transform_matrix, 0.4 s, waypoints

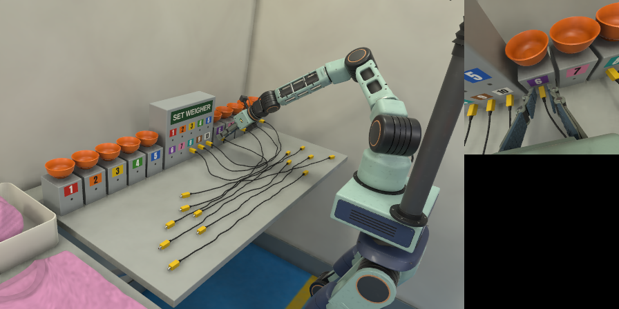R 719 -193 885, 70 1 -72, 0 -100 -1, 28. Camera -142 1078 1518, 49 -76 -42, -81 -58 11
matrix: 0.718 -0.002 0.696 0.719 -0.009 -1.000 0.006 -0.193 0.696 -0.010 -0.718 0.885; gripper: 0.028

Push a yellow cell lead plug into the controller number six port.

matrix: 0.715 -0.001 0.700 0.691 -0.007 -1.000 0.006 -0.152 0.700 -0.009 -0.714 0.915
